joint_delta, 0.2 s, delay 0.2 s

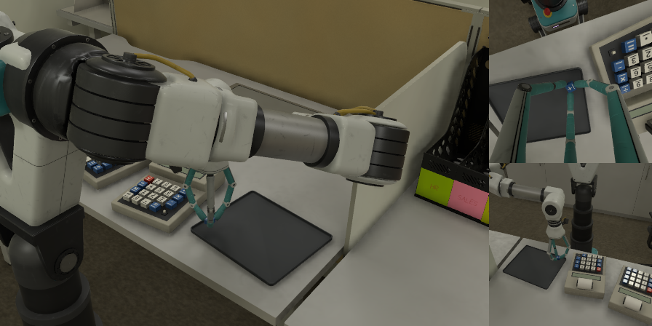R joints 69 34 -101 128 61 -82 55, 389 -25 38, 0 2 -100, 74 67 2, 20, tips 0 -16 199, 13 8 199, -15 8 199. Torso joints 378. Camera -344 -670 821, 67 50 -55, 61 -79 1

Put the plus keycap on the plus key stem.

R547501476535524576166485t500503500i498498499m503498499
